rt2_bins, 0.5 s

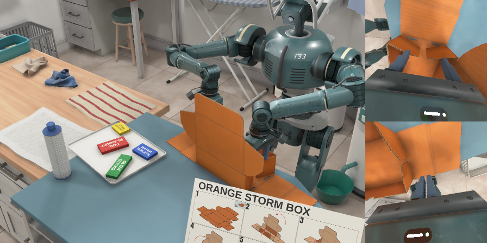R 409 -169 111, 7 -2 -100, -15 -99 1, 5. L 506 121 101, 2 -1 -100, 99 -14 2, 80. Base. Camera 1574 720 1086, -63 -55 -55, -64 77 -4

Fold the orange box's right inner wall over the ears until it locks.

0 141 47 90 131 136 128 255 128 128 128 128 128 128 66 128 128 128
